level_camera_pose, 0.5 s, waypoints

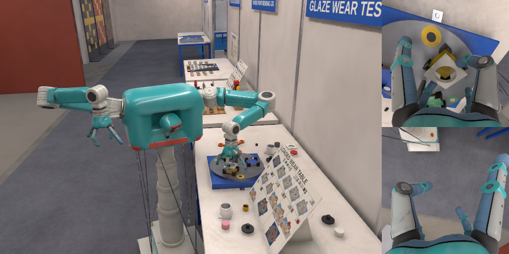R -400 564 1232, 0 100 0, -47 0 -88, 65, tips 0 -39 120, 95 0 110, 0 39 120, -94 0 110. L 173 810 1403, 1 100 0, -46 0 -89, 51, tips 0 32 114, 79 0 120, 0 -32 113, -75 0 122. Base. Camera 897, -2 38 92, 100 4 0
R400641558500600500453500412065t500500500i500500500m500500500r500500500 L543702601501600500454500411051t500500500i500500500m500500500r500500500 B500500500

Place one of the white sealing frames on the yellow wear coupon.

Ri501500499r497500497 L544704601498600502453501412036t500493497m500510497
